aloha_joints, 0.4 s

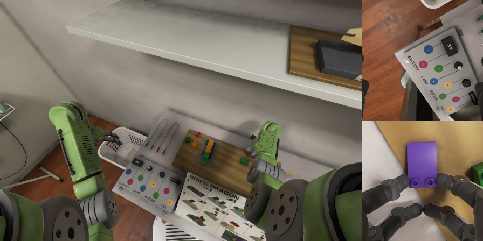R joints 35 17 21 41 152 94 -11, 464 -471 32, 0 0 -100, -60 80 0, 26, tips 18 -20 146, 18 21 146, -18 8 142, -18 -8 142. L joints 23 -33 86 61 116 153 -145, 410 337 283, 0 0 -100, 54 -84 0, 126, tips 18 74 147, 18 -74 147, -18 -74 147, -18 74 147. Torso joints 826. Base. Camera 106 -5 903, 58 -3 -81, -5 -100 0
[0.405, -0.579, 1.508, 1.072, 2.024, 2.668, -2.529, 1.00, 0.018, 0.074, 0.147, 0.018, -0.074, 0.147, -0.018, -0.074, 0.147, -0.018, 0.074, 0.147, 0.618, 0.289, 0.369, 0.710, 2.648, 1.640, -0.185, 0.20, 0.018, -0.020, 0.146, 0.018, 0.021, 0.146, -0.018, 0.008, 0.142, -0.018, -0.008, 0.142, 0.826, 0.000, 0.000, 0.000]

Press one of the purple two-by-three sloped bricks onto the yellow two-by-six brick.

[0.405, -0.579, 1.509, 1.072, 2.024, 2.668, -2.529, 1.00, 0.018, 0.074, 0.147, 0.018, -0.074, 0.147, -0.018, -0.074, 0.147, -0.018, 0.074, 0.147, 0.618, 0.263, 0.403, 0.735, 2.630, 1.681, -0.201, 0.08, 0.018, 0.013, 0.129, 0.018, -0.024, 0.119, -0.018, -0.020, 0.123, -0.018, 0.020, 0.123, 0.827, 0.000, 0.000, 0.000]
